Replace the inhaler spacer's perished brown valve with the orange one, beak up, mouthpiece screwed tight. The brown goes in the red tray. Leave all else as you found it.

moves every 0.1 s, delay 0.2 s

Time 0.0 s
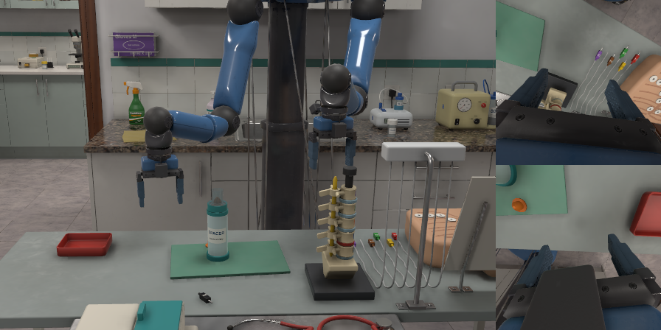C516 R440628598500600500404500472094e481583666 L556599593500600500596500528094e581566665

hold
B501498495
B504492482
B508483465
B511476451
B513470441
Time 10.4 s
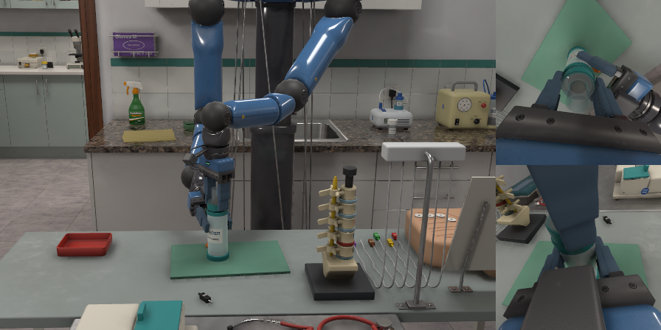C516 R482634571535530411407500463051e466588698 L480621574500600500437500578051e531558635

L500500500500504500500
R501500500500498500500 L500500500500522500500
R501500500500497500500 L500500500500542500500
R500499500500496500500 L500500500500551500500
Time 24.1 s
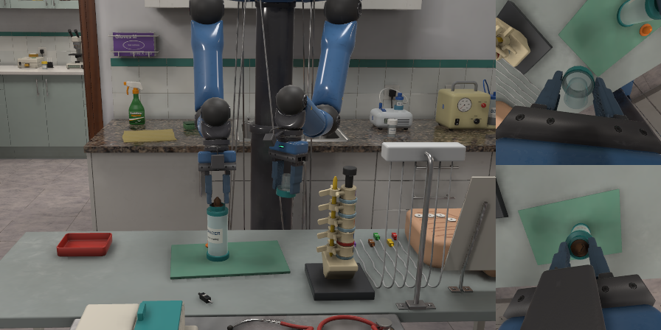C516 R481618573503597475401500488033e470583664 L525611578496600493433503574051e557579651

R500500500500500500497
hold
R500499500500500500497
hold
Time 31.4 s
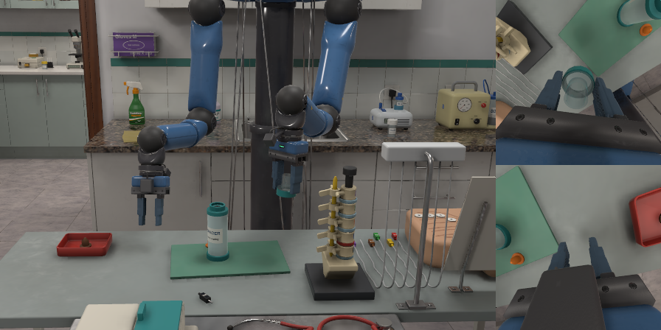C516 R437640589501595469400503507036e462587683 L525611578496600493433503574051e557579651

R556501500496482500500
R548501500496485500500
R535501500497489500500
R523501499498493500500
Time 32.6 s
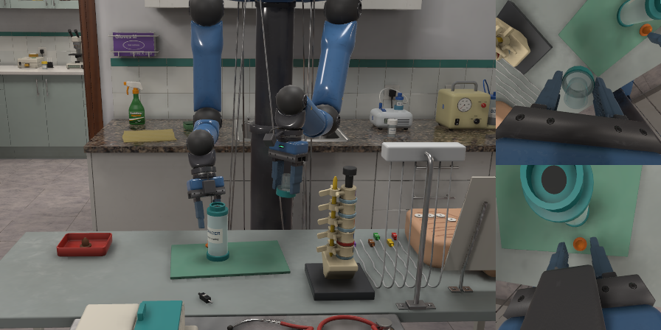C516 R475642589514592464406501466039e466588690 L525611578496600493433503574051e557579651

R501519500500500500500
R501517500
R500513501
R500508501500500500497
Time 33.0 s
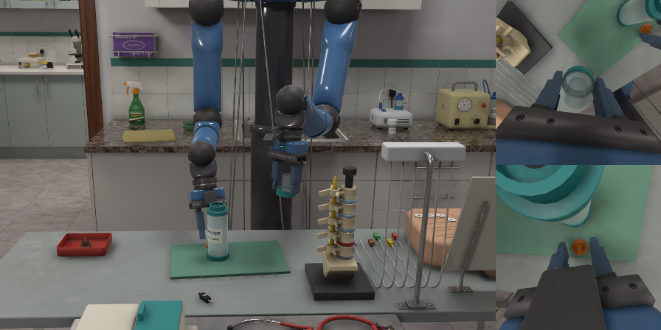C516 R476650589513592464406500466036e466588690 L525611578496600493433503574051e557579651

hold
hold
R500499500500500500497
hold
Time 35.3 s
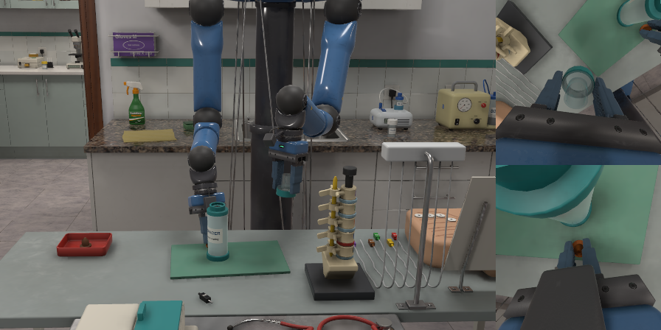C516 R476653589513592464406500466016e466588689 L525611578496600493433503574051e557579651

R503468500
R508463501500501500500
R518464504500502500500
R528468507500503500500
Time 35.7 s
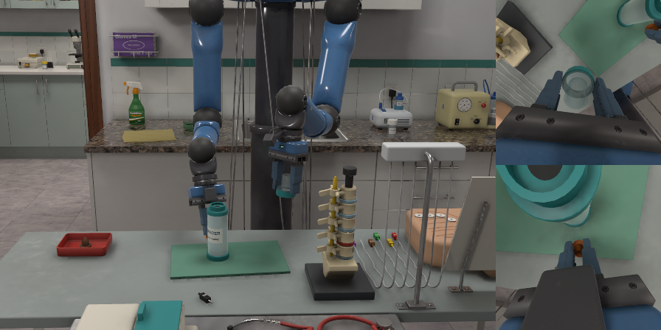C516 R476645589513592464406500466016e466588690 L525611578496600493433503574051e557579651

R538468509500504500500
R543468509500505500500
R538470505500505500500
R528473500500505500500
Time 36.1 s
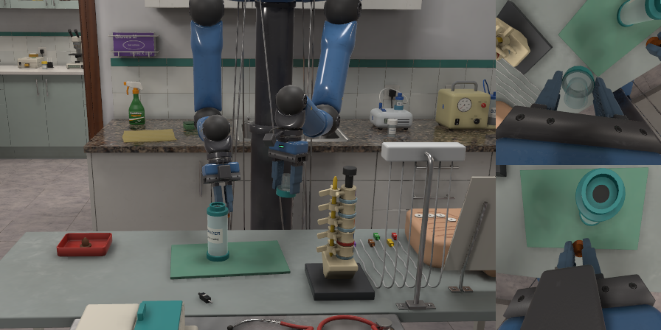C516 R487630592511592463404500470016e467588691 L525611578497600493433503574051e557579651

R513477493500504499500
R499481486501504499500
R484484478501504500500
R472487471500505500500
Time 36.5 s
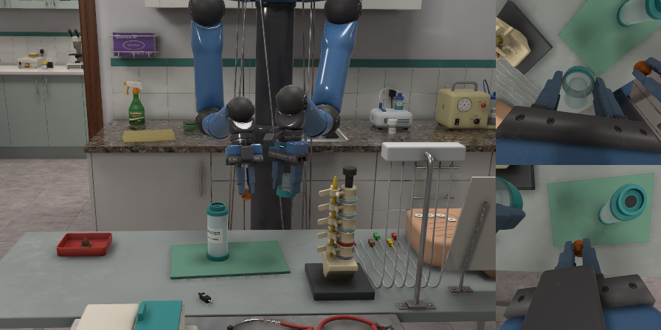C516 R500618592509592462403500478016e469588686 L525611578496600493433503574051e557579651

R466490468500505500500
R467491470500504500500
R474494477499503500500
R482499485
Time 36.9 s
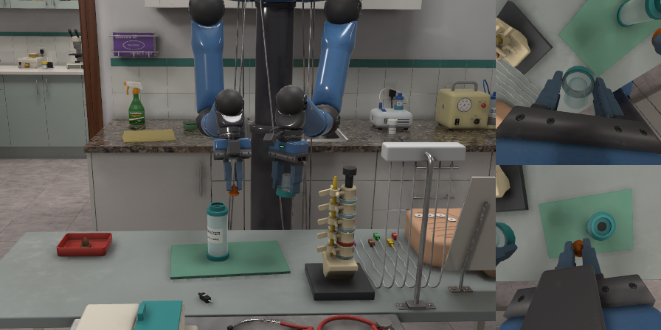C516 R489612580506592462401500485016e470586676 L525611578496600493433503574051e557579651

R491506493500501500500
R497510498
R500507500
hold
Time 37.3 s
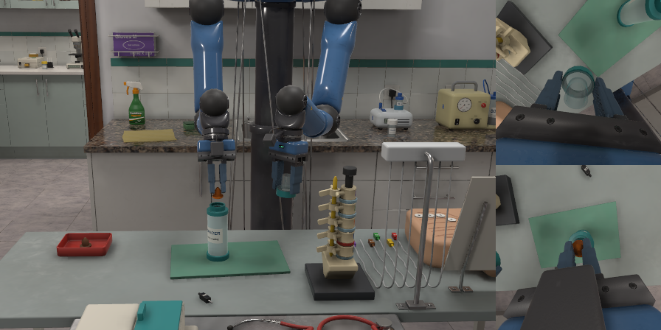C516 R481612573506592462401501488016e469585670 L525611578496600493433503574051e557579651

R500500500
hold
R500500500
R500504500
R500507500
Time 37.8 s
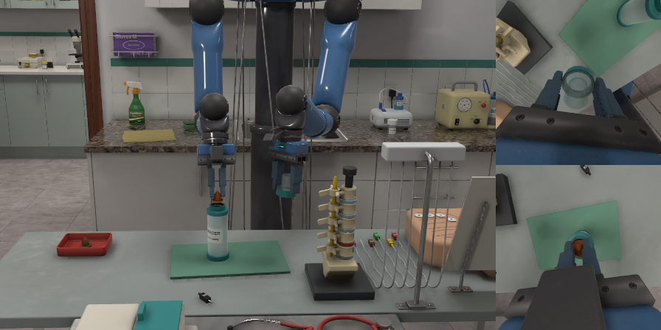C516 R481614573505592462401501488016e469585671 L525611578496600493433503574051e557579651

R500508500
R500508501
hold
R500501500
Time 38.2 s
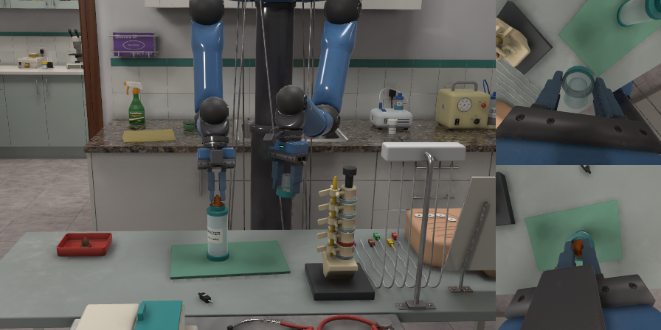C516 R481617573505592462401501488016e469585671 L525611578496600493433503574051e557579651

hold
hold
R500500500500500500517
hold
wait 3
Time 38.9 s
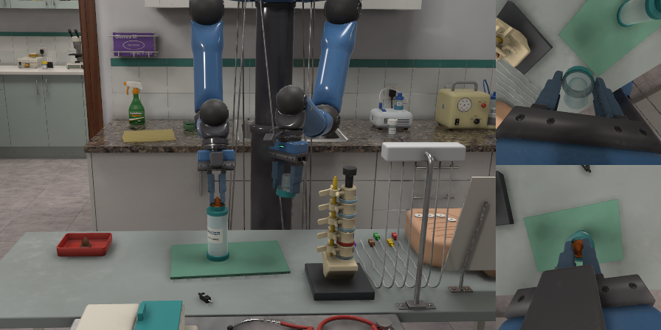C516 R481618573505592462401501488016e469585672 L525611578496600493433503574051e557579651

hold
R500498501
R500489501
R500480501
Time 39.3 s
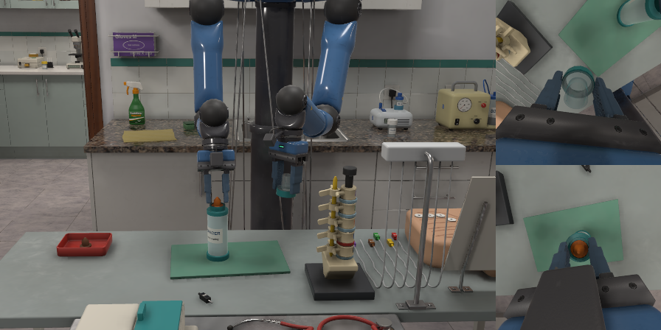C516 R481618573505592462401501488033e469585672 L525611578496600493433503574051e557579651

R500476502498500500500
R499476504497499499509 L499499500
R496483511493498498500 L491496499
R493491518489497497521 L481492498499501500500
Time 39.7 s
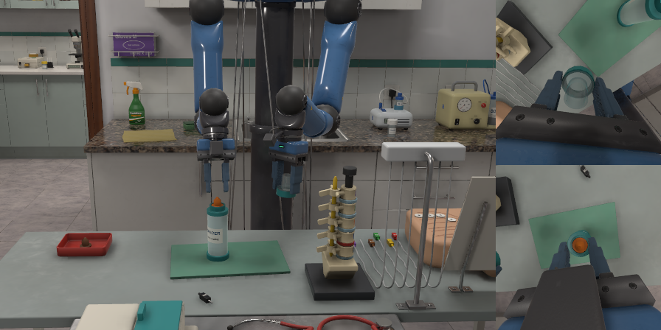C516 R481609573506591460401501488033e469585671 L525611578496600493433503574051e557579651

R491497525484495495500 L470486498498502499500
R490500527480494494518 L460483498497503499500
R492507523479495495500 L450485497499504498500
R495515516479495495512 L445491496502505497500
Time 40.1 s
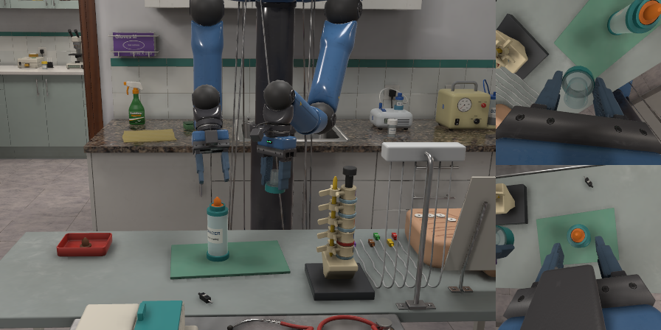C516 R478606582514582444402504481061e467588685 L515607577497600491434505575051e553577649

R498526507478495495500 L446499495502505497500
R500533502477495495512 L452506495500504498500
R501531501479496496500 L465507496
R500525501483497497500 L477505498500502500500
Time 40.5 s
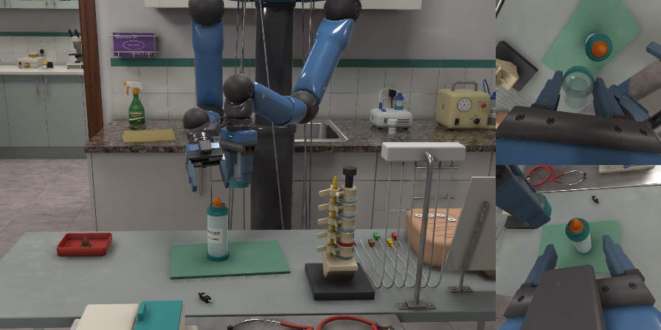C516 R476614588525558423404504472084e467587710 L492605575501600492440507579051e540568641

R500522501486498497504 L484504499
R500519501488498497500 L490506500
R500515501490499498500 L495508499
R500508500 L498506499
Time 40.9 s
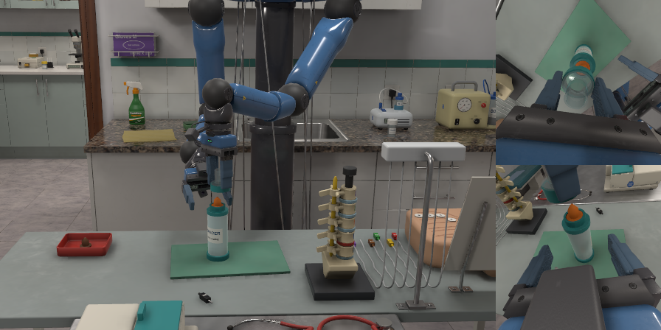C516 R476625588531536412405501468094e469586717 L481607574502600492442507581051e532561639

hold
hold
hold
hold
hold
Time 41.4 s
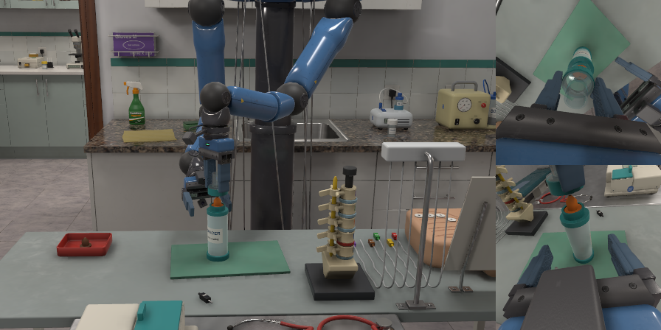C516 R476629588531530410406500467094e470586716 L480609574501600492442507581051e531561638

R500499500
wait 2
R503501494 L499505501500501500500
R505504486499500500494 L498509501
R507506480 L499511500
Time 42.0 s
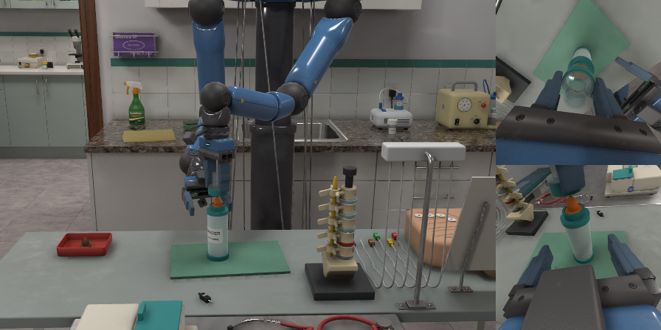C516 R476628588531530410406500467094e470586716 L481609574501600492442507581051e531561638

R508508477500500500486 L499511499
R508508476 L500511500
R508508477501499500496 L500509500
R506506482
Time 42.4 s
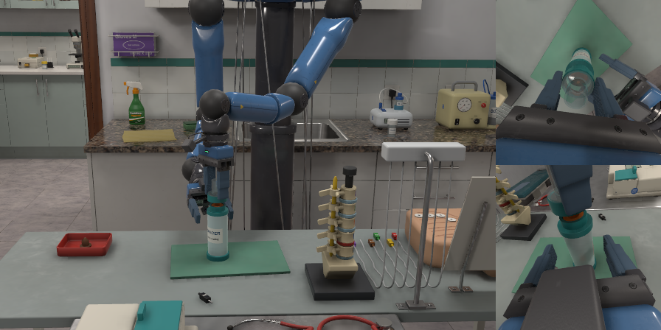C516 R479631579532529410406500467080e467587708 L480614574502600492442507581051e531561639

R505504488500500500500 L500501500
R503502494
hold
L500499501
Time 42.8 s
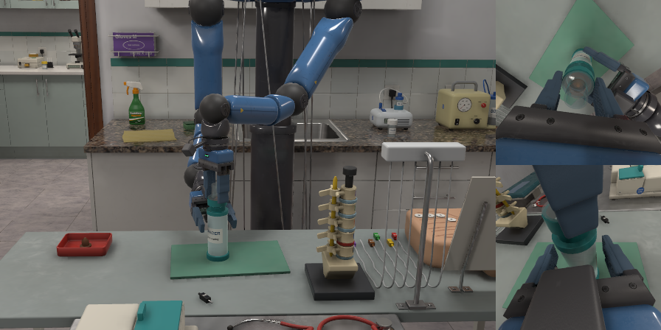C516 R482634571532530410406500466076e466588700 L480616574501600492442507581051e531561639

R500499501500500500460
R500500500500500500460
R500500500500500500460
R500499500500500500460
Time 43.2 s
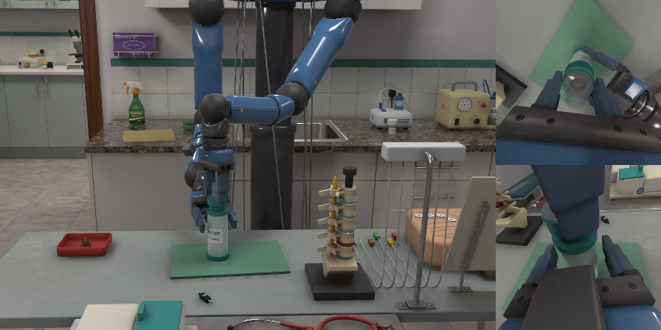C516 R482634571532530410406500467076e466588699 L480616574501600492442507581051e531561639

R500499501500500500460
R500500500500500500490
R500500500500500500490
R500500500500500501490
hold
